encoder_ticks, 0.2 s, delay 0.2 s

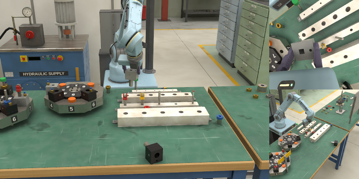R joints -20 30 -22 92 -15 105 -23, 504 75 178, -42 15 -89, 30 96 2, 53. Torso joints 481. Base. Camera 1801 0 655, -92 4 -40, 5 100 0
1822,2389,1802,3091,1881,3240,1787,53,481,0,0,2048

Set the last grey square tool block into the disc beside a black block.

1942,2369,1808,3130,1755,3241,1573,40,481,0,0,2048
